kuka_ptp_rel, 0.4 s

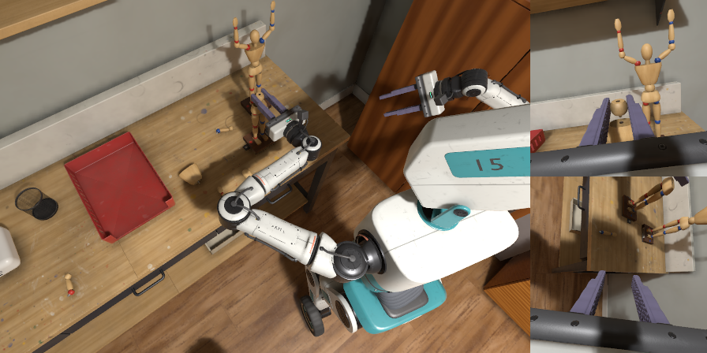R joints 89 64 -59 121 95 -73 -44, 476 -157 225, 50 50 -71, 79 8 61, 50. L joints 94 48 -94 119 2 -87 -88, 636 249 260, 96 27 -1, 27 -96 -1, 30. Torso joints 318. Base. Camera -29 505 1040, 43 -19 -88, -36 -93 2

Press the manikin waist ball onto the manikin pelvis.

R: PTP_REL {A1 0.03, A2 -0.06, A3 -0.01, A4 -0.01, A5 -0.03, A6 -0.03, A7 0.04}
L: PTP_REL {A1 -0.40, A2 0.15, A3 -0.22, A4 -0.28, A5 -0.51, A6 0.42, A7 0.32}
L: GRIP(20.0)
